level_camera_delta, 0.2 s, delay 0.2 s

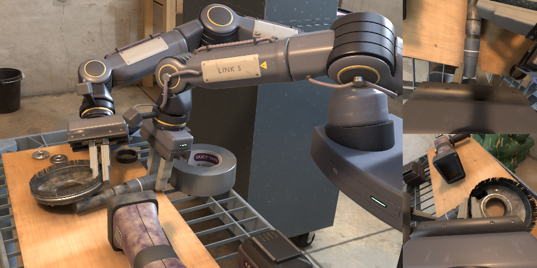R -166 462 794, 18 58 -80, -98 14 -12, 7. L -69 490 845, -18 98 0, -57 -11 81, 26. Camera 1389, 2 42 91, 100 -4 0

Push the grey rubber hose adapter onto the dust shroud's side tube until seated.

R506504504502498498494 L489500491498500502474
